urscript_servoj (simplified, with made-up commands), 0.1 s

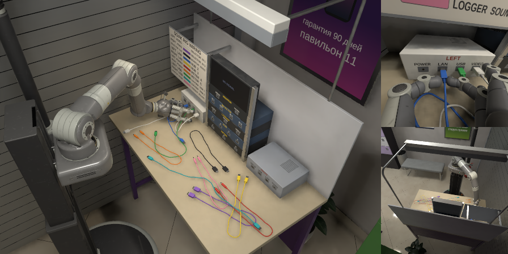R joints -49 87 9 73 77 -79 87, 645 472 41, 96 3 -29, 4 -100 5, 7, tips 0 -17 158, 30 95 177, 0 13 161, -30 96 176. Torso joints 953. Camera 146 -994 1338, 25 68 -69, 94 -35 0
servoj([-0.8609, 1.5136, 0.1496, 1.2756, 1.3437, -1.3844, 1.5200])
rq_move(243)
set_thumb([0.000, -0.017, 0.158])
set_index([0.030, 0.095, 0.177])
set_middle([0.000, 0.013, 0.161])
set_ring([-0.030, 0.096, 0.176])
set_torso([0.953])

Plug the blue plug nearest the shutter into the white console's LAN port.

servoj([-0.8565, 1.5188, 0.1478, 1.2590, 1.3389, -1.3745, 1.5088])
rq_move(255)
set_thumb([0.000, -0.010, 0.155])
set_middle([0.000, 0.001, 0.154])
set_ring([-0.030, 0.094, 0.176])
